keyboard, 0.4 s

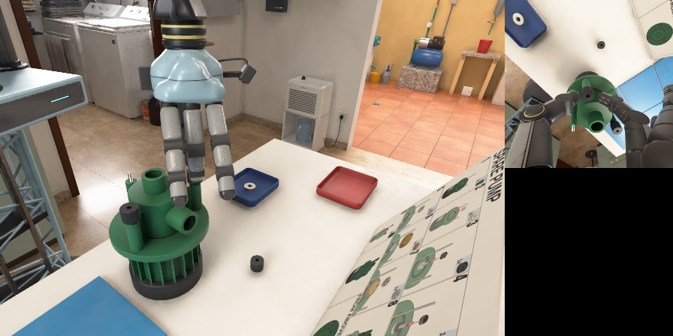R -87 253 442, 2 100 -8, 27 -9 -96, 30, tips 0 -28 176, 30 124 157, 0 25 178, -30 124 157. Base. Camera 467, 2 51 86, 100 -3 0

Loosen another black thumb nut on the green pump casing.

> k2 e38
